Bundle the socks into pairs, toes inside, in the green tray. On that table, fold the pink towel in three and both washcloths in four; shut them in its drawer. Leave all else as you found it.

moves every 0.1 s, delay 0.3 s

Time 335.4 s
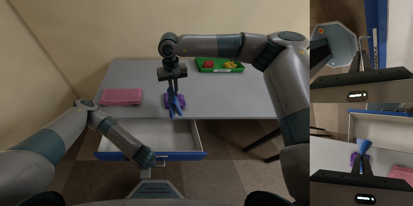C549 R526611359521598500402521501008e593541335 L488686288500600508500492600012e418606326 E500549

hold
L499501486496501500500
L499501479
L499501473495501500500
L499501472
L499501478496501501500
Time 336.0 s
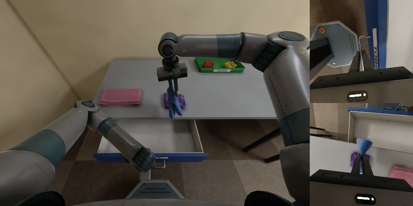C549 R526611359521598500402521501008e593541335 L488686285500600507500493600012e418607326 E500549

hold
hold
hold
L499501487
L499501481497501500500
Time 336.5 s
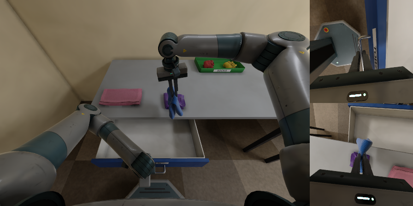C549 R526611359521598500402521501008e593541335 L488686280500600505500495600012e420610324 E500549

L499501475496501500500
L499501475e505506497
L499501480496501501500e504503499
hold
hold
hold
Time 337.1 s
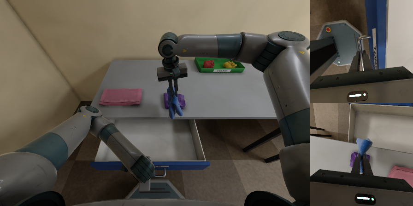C549 R526611359521598500402521501008e593541335 L488686275501600504500496600012e422612323 E500549

L499501488
L499501483497501500500
L499501479
L499501478496501500500
hold
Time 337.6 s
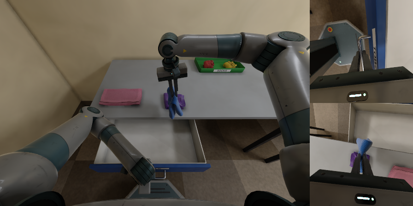C549 R526611359521598500402521501008e593541335 L488687272500600503500497600012e422613322 E500549

hold
hold
L499501492
hold
hold
L499501489
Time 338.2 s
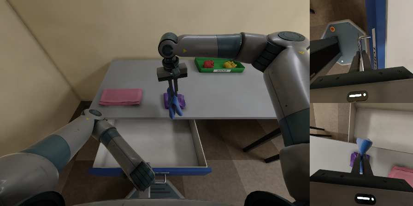C549 R526611359521598500402521501008e593541335 L488687268500600501500499600012e423616321 E500549

L499501485497501501500
L499501481
L499501481
L499501485497501501500
L499501489
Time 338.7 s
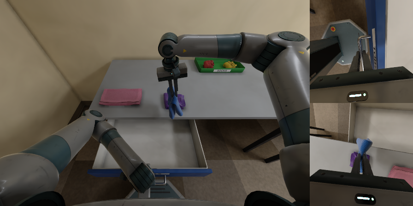C549 R526611359521598500402521501008e593541335 L488687266500600501500499600012e424617320 E500549

hold
hold
L499501489497501500500
L499501485
L499501482
L499501482497501500500
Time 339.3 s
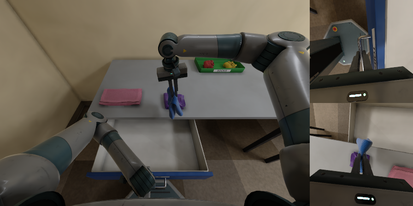C549 R526611359521598500402521501008e593541335 L488687264500600500500500600012e425618319 E500549

L499501485
hold
hold
hold
L499501490
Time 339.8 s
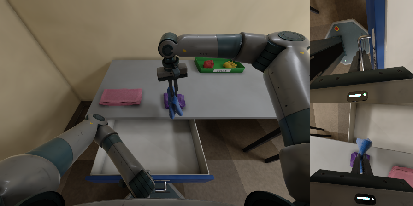C549 R526611359521598500402521501008e593541335 L488687260500600499500501600012e426621318 E500549

L499501487
L499501483
L499501483
L499501486
hold
hold
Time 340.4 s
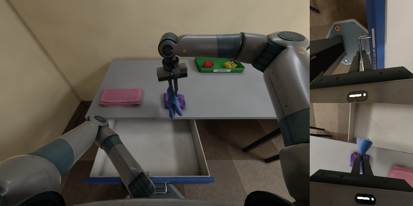C549 R526611359521598500402521501008e593541335 L488687257500600499500501600012e427623316 E500549

hold
L498501495
L498501497497501501512
L498501498
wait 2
L500498500
